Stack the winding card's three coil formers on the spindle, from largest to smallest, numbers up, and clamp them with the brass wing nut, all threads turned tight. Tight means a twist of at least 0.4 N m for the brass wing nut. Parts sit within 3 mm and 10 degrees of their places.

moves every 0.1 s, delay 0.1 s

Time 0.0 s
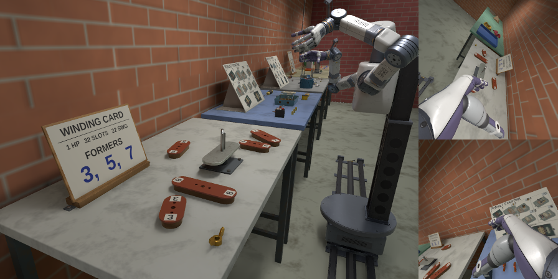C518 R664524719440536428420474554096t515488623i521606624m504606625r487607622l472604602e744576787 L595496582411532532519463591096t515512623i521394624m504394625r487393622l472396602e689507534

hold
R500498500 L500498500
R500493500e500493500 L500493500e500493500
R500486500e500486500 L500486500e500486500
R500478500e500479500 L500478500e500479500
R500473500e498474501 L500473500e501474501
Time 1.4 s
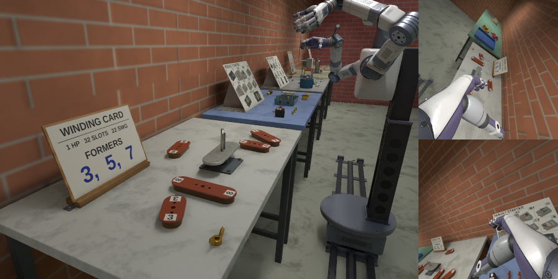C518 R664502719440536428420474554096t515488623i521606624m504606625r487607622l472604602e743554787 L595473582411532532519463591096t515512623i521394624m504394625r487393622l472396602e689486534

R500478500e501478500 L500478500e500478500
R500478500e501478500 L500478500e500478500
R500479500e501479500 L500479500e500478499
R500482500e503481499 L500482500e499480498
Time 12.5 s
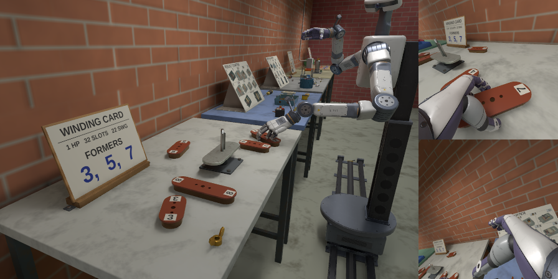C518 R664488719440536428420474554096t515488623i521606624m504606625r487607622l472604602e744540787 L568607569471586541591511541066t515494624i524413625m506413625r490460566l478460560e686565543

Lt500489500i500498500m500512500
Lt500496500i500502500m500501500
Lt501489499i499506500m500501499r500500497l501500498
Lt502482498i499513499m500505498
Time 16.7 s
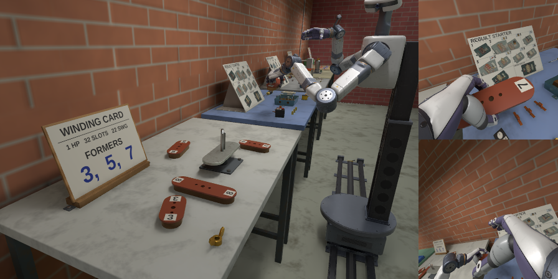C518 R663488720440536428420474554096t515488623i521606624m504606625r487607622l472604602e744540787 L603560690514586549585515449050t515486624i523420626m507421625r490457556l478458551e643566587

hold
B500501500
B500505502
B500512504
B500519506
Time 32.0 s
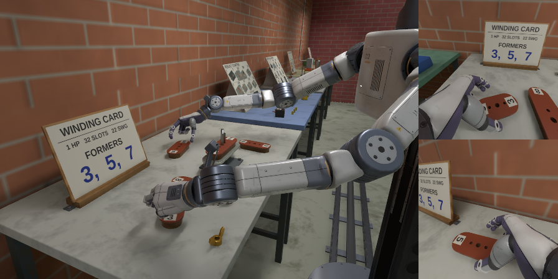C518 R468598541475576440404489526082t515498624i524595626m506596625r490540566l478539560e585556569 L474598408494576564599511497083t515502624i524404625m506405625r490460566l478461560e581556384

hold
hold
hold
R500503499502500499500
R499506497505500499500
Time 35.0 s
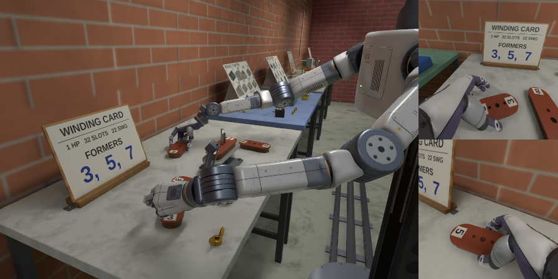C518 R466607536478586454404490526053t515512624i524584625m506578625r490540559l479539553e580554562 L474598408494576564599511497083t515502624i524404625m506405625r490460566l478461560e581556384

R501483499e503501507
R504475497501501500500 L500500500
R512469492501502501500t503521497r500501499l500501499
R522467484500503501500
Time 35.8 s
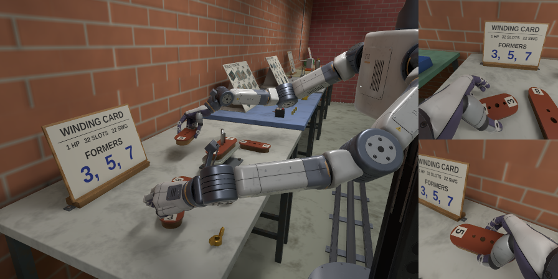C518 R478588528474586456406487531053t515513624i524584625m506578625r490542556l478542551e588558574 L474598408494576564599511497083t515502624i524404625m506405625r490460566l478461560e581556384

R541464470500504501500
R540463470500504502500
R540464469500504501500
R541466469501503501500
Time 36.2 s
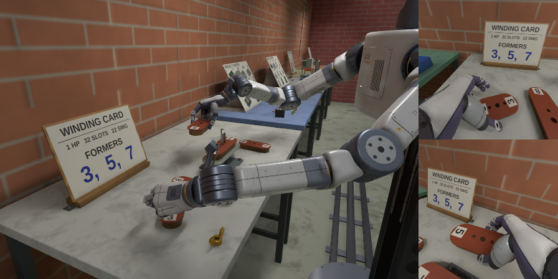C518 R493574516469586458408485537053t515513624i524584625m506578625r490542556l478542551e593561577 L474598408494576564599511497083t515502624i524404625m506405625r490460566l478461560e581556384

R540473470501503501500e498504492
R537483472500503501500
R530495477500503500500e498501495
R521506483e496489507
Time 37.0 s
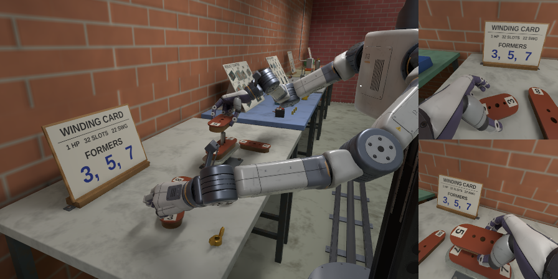C518 R512568502464585462411482543053t515513624i524584625m506578625r490542556l478542551e592558578 L474598408494576564599511497083t515502624i524404625m506405625r490460566l478461560e581555384

hold
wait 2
R500500500499500499500
R500501500497501498500
R500503501495502496500
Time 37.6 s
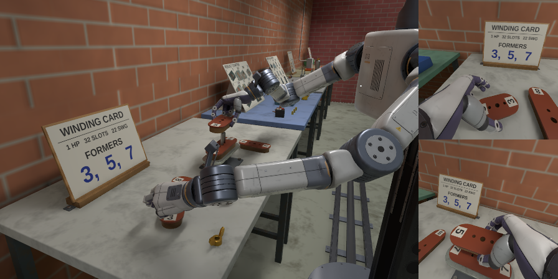C518 R512568502465585462411483542053t515513624i524584625m506578625r490542556l478542551e592558579 L474598408494576564599511497083t515502624i524404625m506405625r490460566l478461560e581556384

R500505501495502497500
R500506501
R500507500
R500506500
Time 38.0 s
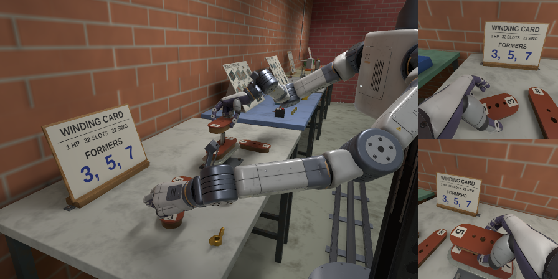C518 R512570502467584458412488545053t515513624i524584625m506578625r490542556l478542551e593559579 L474598408494576564599511497083t515502624i524404625m506405625r490460566l478461560e581556384

R500506500
R500506500
R500506500
R500506500
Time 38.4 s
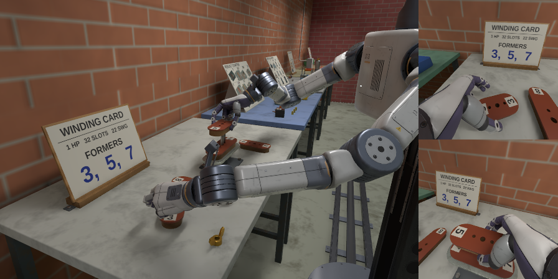C518 R512572502467584458411488545053t515513624i524584625m506578625r490542556l478542551e593560579 L474598408494576564599511497083t515502624i524404625m506405625r490460566l478461560e581556384

R500506500
R501506500
R501506500e500497503
R500506500e499495504
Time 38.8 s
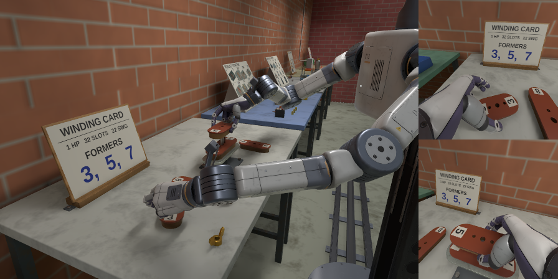C518 R512575502467584458411488545053t515513624i524584625m506578625r490542556l478542551e594560579 L474598408494576564599511497083t515502624i524404625m506405625r490460566l478461560e581556384

Re498495503
R500502501
hold
hold
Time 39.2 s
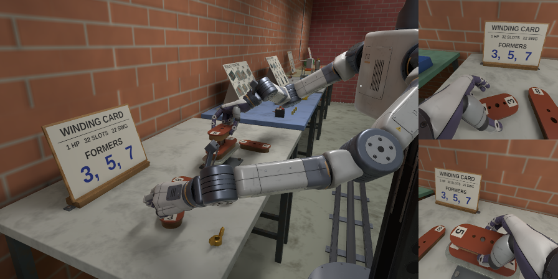C518 R512577502467584458412488545053t515513624i524584625m506578625r490542556l478542551e594559580 L474598408494576564599511497083t515502624i524404625m506405625r490460566l478461560e581556384

hold
R500503499e498496502
R500508499e497491505
R500514500e495485508
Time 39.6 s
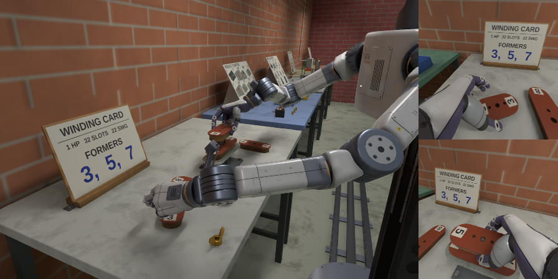C518 R512577502467584458411488545053t515513624i524584625m506578625r490542556l478542551e594559580 L474598408494576564599511497083t515502624i524404625m506405625r490460566l478461560e581556384

R500517500e494480510
R500517500e492478509
R500515500e492478508
R500511501e493483505
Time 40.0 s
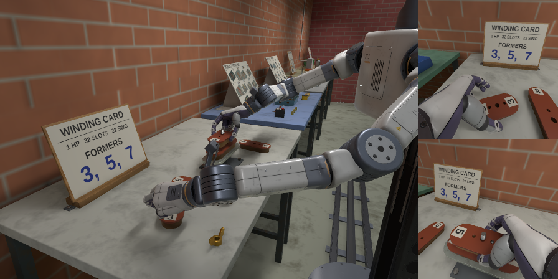C518 R512584502467584458412488545053t515513624i524584625m506578625r490542556l478542551e592552583 L474598408494576564599511497083t515502624i524404625m506405625r490460566l478461560e581555384

R500507502t501516498i499489499m500494499r500501500e495487504
R500503501t500505500i500496500m500498500
Rt500499500i500501500m500501500r500499500
R500500500t500497500i500503500m500503500r500499500
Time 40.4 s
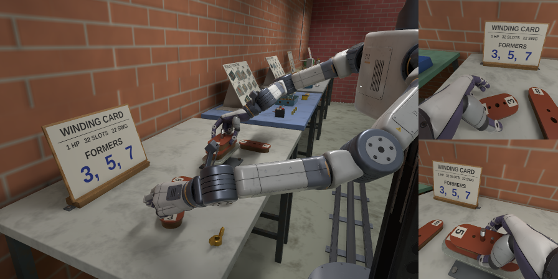C518 R512586502467584458411488545055t515511624i524584625m506578625r490543556l478542551e590547585 L474598408494576564599511497083t515502624i524404625m506405625r490460566l478461560e581556384

Rt500496500i500505500m500505500
Rt500486500i500515500m500518500r500499504l500498504
Rt500485499i500510500m500515500l500499503
Rt500491500i499505500r500499507l501498506
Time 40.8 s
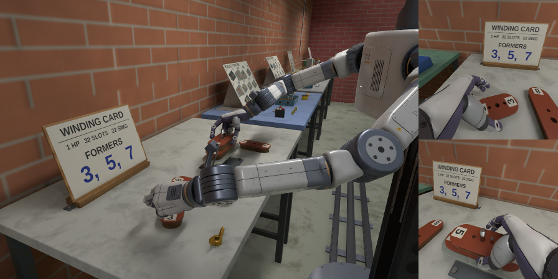C518 R512586502467584458412488545075t515502625i524595626m506590625r490541558l478541552e590547585 L474598408494576564599511497083t515502624i524404625m506405625r490460566l478461560e581556384

Rt500498500i499498500l501499502
Rt500502500r500500504l500500502
Rr500500502l500500502
Rt500501500r500500502
Rr500500502
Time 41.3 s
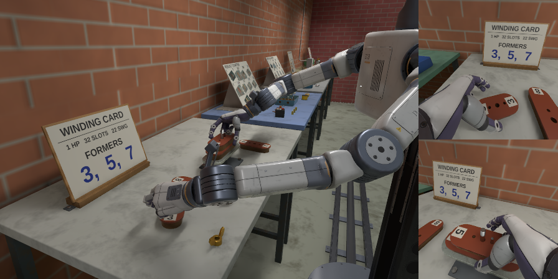C518 R512586502467584458411488545083t515498624i523595626m506596625r490540564l478540557e590547585 L474598408494576564599511497083t515502624i524404625m506405625r490460566l478461560e581556384

Rl501500502
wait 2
R502494502 L499503502498500500500
R505487505 L499506505495500500500
R507476510499500501500 L499511509492499500500
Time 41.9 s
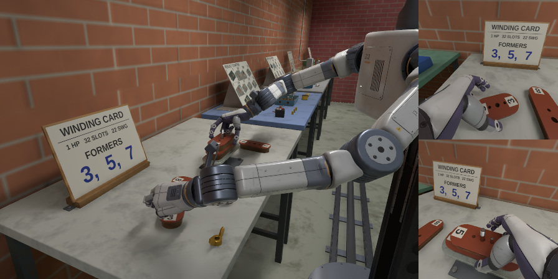C518 R512585503467584457411488545083t515498624i523595626m506596625r490540566l479540559e590547585 L474599408494577563599511497083t515502624i524404625m506405625r490460566l478461560e581556384

R509470515496499501500 L499514510491499500500
R511468526492498501500 L499516511491499500500
R513471538489497501500 L498515510493499500500
R514482549488497502500 L499511508494500500500
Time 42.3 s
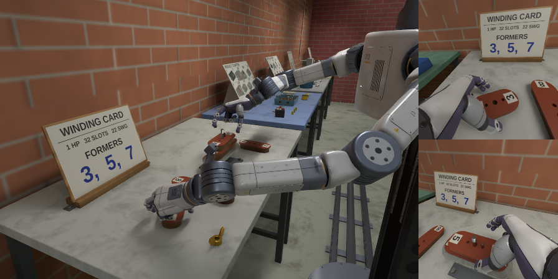C518 R515576508467582453411489545083t515498624i523595626m506596625r490540566l479540559e594542592 L473603411493583555599510497083t515502624i524404625m506405625r490460566l478461560e582557385

R514491555488497502500 L500508505496500500500t500494500i500508500m500506500
R513497557488497502500 L500503502t500488500i500514500m500512500
R513498557488497501500 Li500514500m500512500
R512499557488497501500 Lt500489500i500513500m500512500
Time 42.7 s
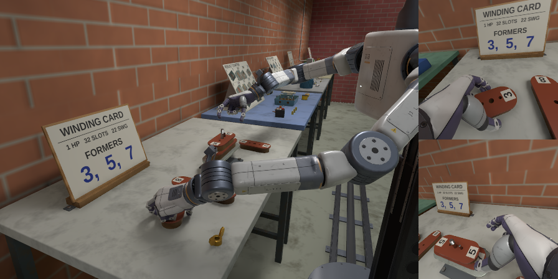C518 R520570527467573440410494542083t515498624i523595626m506596625r490540566l479540559e613536608 L473607413493586550599510496072t515497625i524411625m506410625r490460566l478461560e581558387

R512499556489498501500 Lt499500500i500499500m500512500
R511499549490498502500 Lt500494500i499503500m500501500r500500499l500500499
R509499541491498501500 Lt501485499i499507500m500501499r500500497l501500497
R507499531493498501500 Lt502477497i499512499m500503498
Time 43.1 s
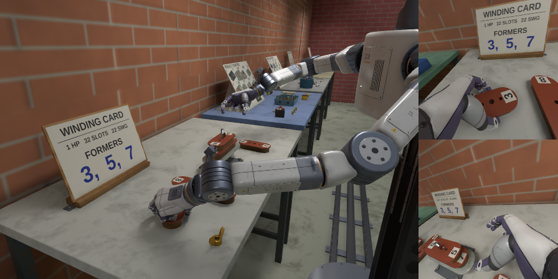C518 R526569549468562428408499540083t515498624i523595626m506596625r490540566l479540559e631527617 L473607413493586550599510496059t515492624i524416625m506421625r490460566l478461559e581558387

R504498522496499501500 Lt502480498i499513499m500506498r500500497l501499497
R502499511 Lt502480497i498518498m500510498r500500497l501499497
R500500504499500500500 Lt502481498m500510498
Lr500500497l500500498
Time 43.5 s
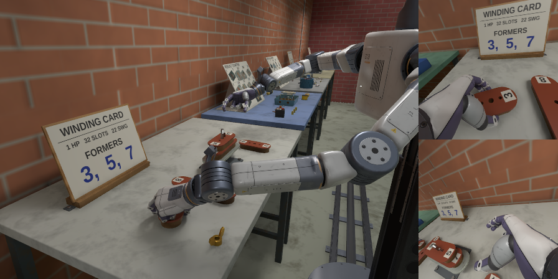C518 R527569556468558425408500539083t515498624i523595626m506596625r490540566l479540559e637522619 L473607413493586550599510496054t515487624i524416625m506421625r490460562l479460556e581558387

R500500500 Lr500500497l500500498
L500500500
Lt503479497r500499497l500499498
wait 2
L500495500e501496495
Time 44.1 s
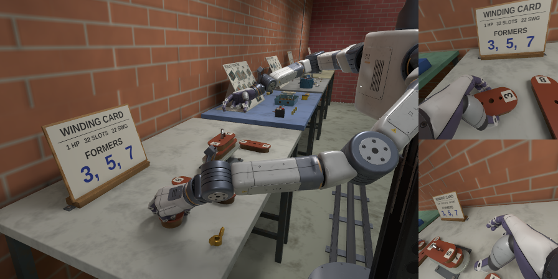C518 R527569556468557424408500539083t515498624i523595626m506596625r490540566l479540559e637522619 L473607413493586550599510496054t515488624i524417625m506422624r490459558l479460552e581558387

L500488501r499499499l500499499
L501479503500501500500
L504474508500502501500
L509473519500504501500
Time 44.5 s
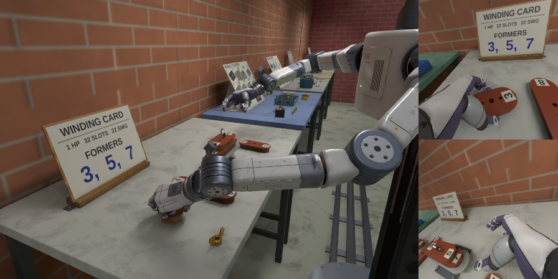C518 R527569556468557424408500539083t515498624i523595626m506596625r490540566l479540559e637522619 L473603413493586550599510496054t515488624i524417625m506422624r490458557l478459551e582556384

L514474532500505501500
L517475544500506501500
L519475548500506501500
L520476550501507501500
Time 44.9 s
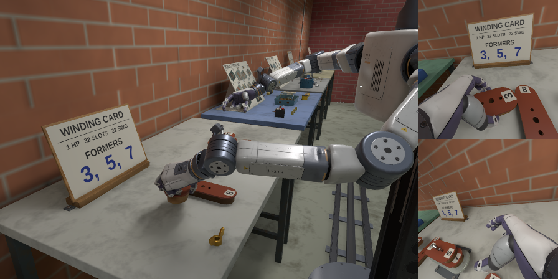C518 R527569556468557424408500539083t515498624i523595626m506596625r490540566l479540559e637522619 L478593424495586550599512491054t515488624i524417625m506422624r490458556l478458551e585557380

L521476549501507501500
L521476549501507501500e498498501
L521475549500507501500
L520475549500507501500
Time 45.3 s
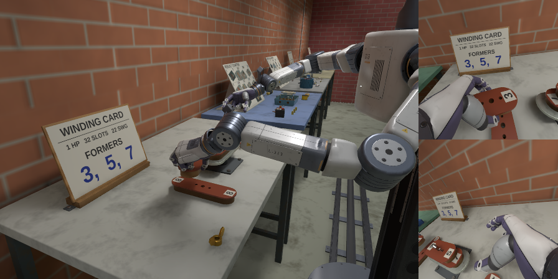C518 R527569556468557424408500539083t515498624i523595626m506596625r490540566l479540559e637522619 L486584443498586551597513482054t515488624i524417625m506422624r490458556l478458551e585557380

L520476549501507500500
L520475550501507500500
L520475549500506501500
L521475550500507501500t501479497m500507499r500499499
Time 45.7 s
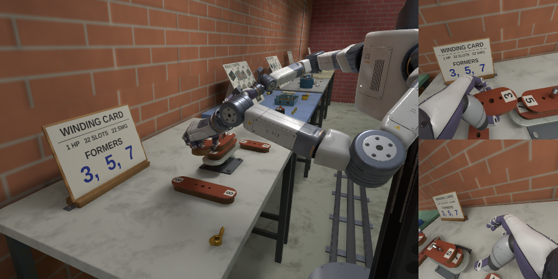C518 R527569556468557424408500539083t515498624i523595626m506596625r490540566l479540559e637522619 L494575461502586552595514474054t515488624i524417625m506422624r490458556l478458551e582556384

L521477550501507501500
L521479551501507501500
L520484551501507501500
L519491547500506501500
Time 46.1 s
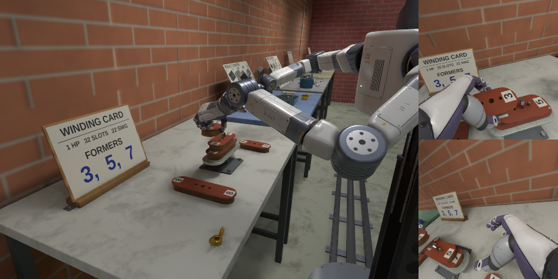C518 R527569556468557424408500539083t515498624i523595626m506596625r490540566l479540559e637522619 L502566480505585552593516465054t515488624i524417625m506422625r490457556l478458551e578556391

L516500539500505501500e493501519
L512507529501504501500
L508510519501503500500
L504510509501502500500
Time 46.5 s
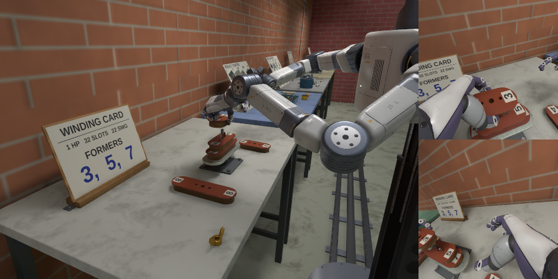C518 R527569556468557424408500539083t515498624i523595626m506596625r490540566l479540559e637522619 L508565496507585551590517459054t515488624i524417625m506422625r490457556l478458551e575556399

L502507503
hold
hold
hold
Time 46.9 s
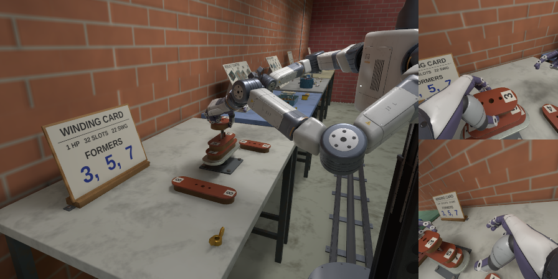C518 R527569556468557424408500539083t515498624i523595626m506596625r490540566l479540559e637522619 L509568498508585552589517457054t515488624i524417625m506422625r490457556l478458551e575558400

hold
L500502500500498496500
L500504501501496493500
L500505501
L500506501
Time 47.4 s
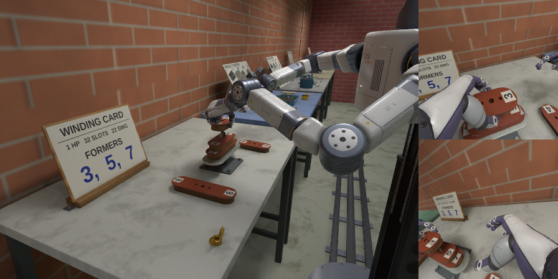C518 R527569556468557424408500539083t515498624i523595626m506596625r490540566l479540559e637522619 L510569498511584553591513460054t515488624i524417625m506422625r490457556l478458551e575558401

L501506500
L501506500
L500506500
L500507500
